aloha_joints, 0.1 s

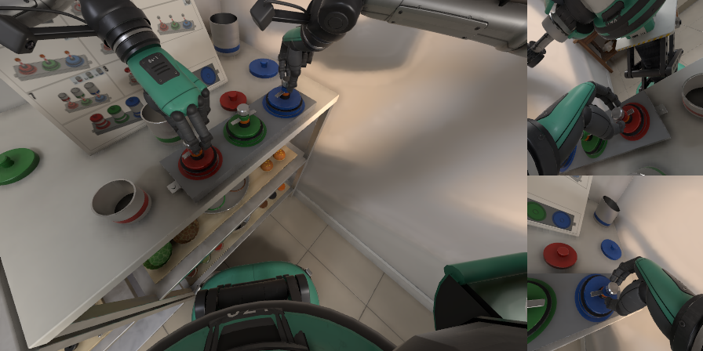R joints 113 51 -93 113 59 -72 65, 587 -138 92, 8 0 -100, 100 4 8, 32, tips 16 23 124, 24 71 125, 6 70 125, -10 41 58, -22 41 53. L joints 100 44 -77 101 129 -92 -77, 419 84 92, -5 -4 -100, 74 67 -6, 30, tips 15 -24 124, 24 -69 125, 6 -69 125, -10 -43 56, -22 -42 51. Torso joints 151. Base. Camera 183 -11 351, 48 -10 -87, -14 -99 4
[1.741, 0.771, -1.350, 1.760, 2.244, -1.606, -1.349, 0.31, 0.015, -0.024, 0.124, 0.024, -0.069, 0.125, 0.006, -0.069, 0.125, -0.010, -0.043, 0.056, -0.022, -0.042, 0.051, 1.971, 0.894, -1.619, 1.966, 1.036, -1.251, 1.131, 0.34, 0.016, 0.023, 0.124, 0.024, 0.071, 0.125, 0.006, 0.070, 0.125, -0.010, 0.041, 0.058, -0.022, 0.041, 0.053, 0.151, 0.000, 0.000, 0.000]

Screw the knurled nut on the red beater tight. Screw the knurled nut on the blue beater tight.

[1.743, 0.944, -1.357, 1.931, 2.186, -1.335, -1.033, 0.32, 0.015, -0.024, 0.124, 0.024, -0.069, 0.125, 0.006, -0.069, 0.125, -0.010, -0.041, 0.059, -0.021, -0.039, 0.055, 1.931, 0.981, -1.578, 1.902, 1.295, -0.991, 0.550, 0.34, 0.016, 0.023, 0.124, 0.024, 0.071, 0.125, 0.006, 0.070, 0.125, -0.010, 0.041, 0.063, -0.021, 0.040, 0.057, 0.151, 0.000, 0.000, 0.000]
